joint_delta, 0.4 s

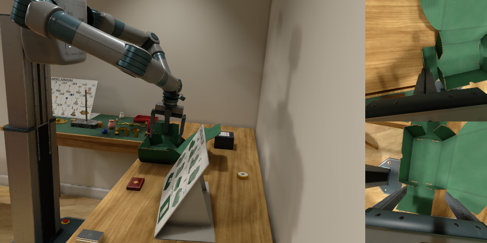R joints 71 6 -106 81 81 -66 -16, 532 76 143, -11 9 -99, 99 6 -10, 128. L joints 70 60 -119 100 75 -40 49, 473 381 83, 1 -17 -99, 6 -98 17, 2. Torso joints 916. Base. Camera 821 -1318 610, -14 95 -26, 98 16 6

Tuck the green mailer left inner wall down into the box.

R479487496463492513483500 L500499500498503499497498
